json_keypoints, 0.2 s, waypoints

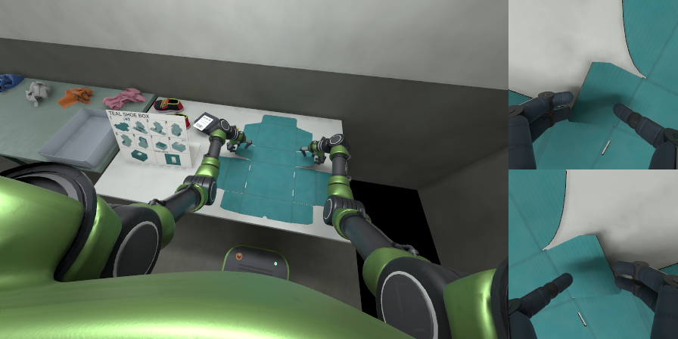R 701 -209 825, 16 2 -99, -34 -94 -7, 54, tips 0 -36 132, 12 34 134, -12 36 134. L 696 208 825, 16 -1 -99, 33 -94 6, 52, tips 0 35 133, 12 -34 134, -12 -35 134. Base. Camera 100 12 1648, 49 9 -87, 18 -98 0
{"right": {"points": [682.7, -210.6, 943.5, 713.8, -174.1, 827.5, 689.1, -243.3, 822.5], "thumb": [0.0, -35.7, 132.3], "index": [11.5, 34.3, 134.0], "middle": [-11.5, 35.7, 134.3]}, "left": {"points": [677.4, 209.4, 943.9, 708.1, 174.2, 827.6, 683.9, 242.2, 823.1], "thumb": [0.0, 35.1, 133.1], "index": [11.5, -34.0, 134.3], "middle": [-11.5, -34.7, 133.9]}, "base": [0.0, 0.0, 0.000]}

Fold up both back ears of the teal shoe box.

{"right": {"points": [682.9, -190.6, 973.0, 711.6, -161.8, 856.5, 691.2, -215.0, 852.4], "thumb": [0.0, -35.9, 132.4], "index": [11.5, 34.4, 133.9], "middle": [-11.5, 19.2, 128.8]}, "left": {"points": [677.9, 189.6, 973.1, 706.1, 160.8, 856.5, 686.6, 214.6, 852.6], "index": [11.5, -33.3, 134.6], "middle": [-11.5, -19.6, 129.9]}, "base": [0.2, -0.3, 0.000]}
